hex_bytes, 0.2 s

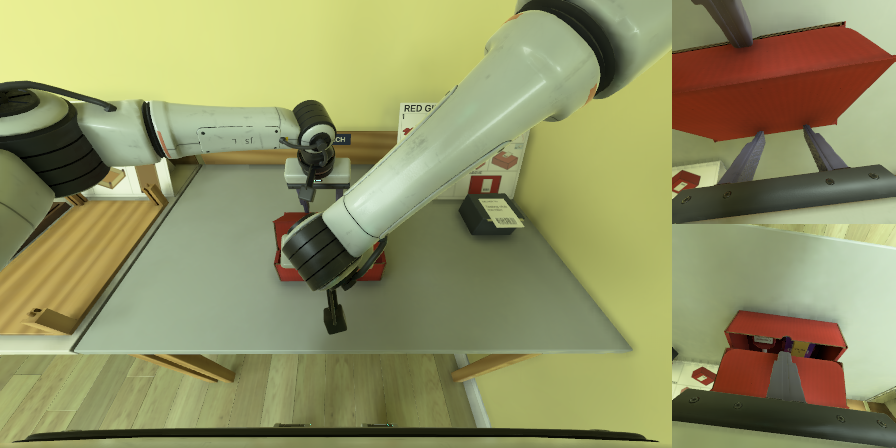R -12 392 274, 0 82 57, -100 0 1, 0. L -36 408 427, 0 96 30, -100 0 0, 70. Base. Head 0 48. Camera 527, 0 74 67, 100 0 0

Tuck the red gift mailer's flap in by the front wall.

800800800800800800FFF8DB8056E48038EF803737800800800800800
